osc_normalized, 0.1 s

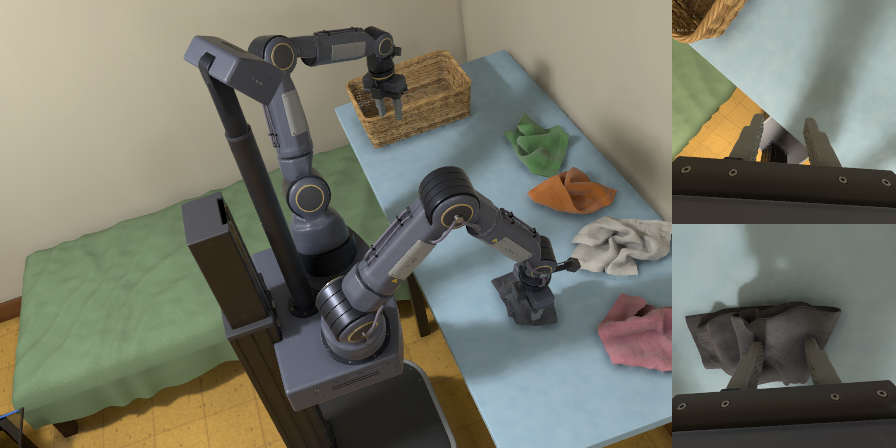R 468 -177 828, 0 20 -98, 0 -98 -20, 45. L 355 429 1039, 0 -1 -100, 65 -76 0, 44. Base. Camera 40 -1160 2201, 4 73 -68, 94 -25 -22

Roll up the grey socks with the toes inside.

[-0.005, 0.009, 0.001, 0.000, 0.000, 0.000, 0.29, 0.000, 0.000, 0.000, 0.000, 0.000, 0.000, 0.20, 0.000, 0.000, 0.000]
